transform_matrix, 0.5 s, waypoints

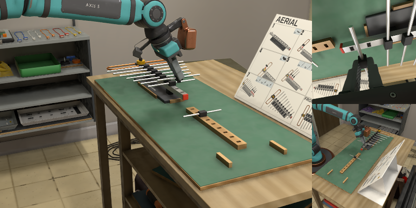R 761 68 111, 43 -2 -90, 5 100 0, 14. Base. Camera 145 -1099 502, 39 85 -35, 91 -42 -3
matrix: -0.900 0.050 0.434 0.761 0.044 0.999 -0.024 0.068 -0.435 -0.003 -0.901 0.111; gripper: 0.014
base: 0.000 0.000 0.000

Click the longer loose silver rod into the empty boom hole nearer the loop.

matrix: -0.899 0.049 0.435 0.763 0.045 0.999 -0.019 0.085 -0.435 0.003 -0.900 0.092; gripper: 0.000
